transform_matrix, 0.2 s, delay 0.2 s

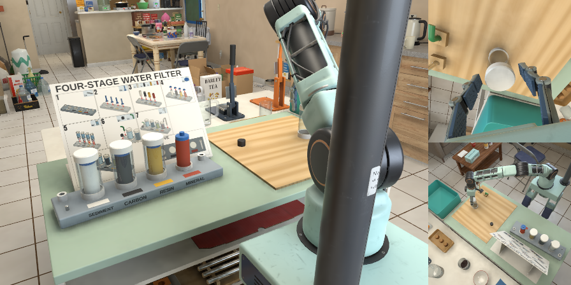R 558 -402 120, 9 -12 -99, 81 59 0, 79. Base. Camera -300 415 483, 81 -43 -39, -47 -88 -2
matrix: -0.584 0.807 0.086 0.558 0.798 0.591 -0.118 -0.402 -0.146 0.000 -0.989 0.120; gripper: 0.079
base: 0.000 0.000 0.000

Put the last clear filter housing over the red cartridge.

matrix: -0.584 0.807 0.087 0.558 0.798 0.591 -0.118 -0.402 -0.146 0.000 -0.989 0.120; gripper: 0.045
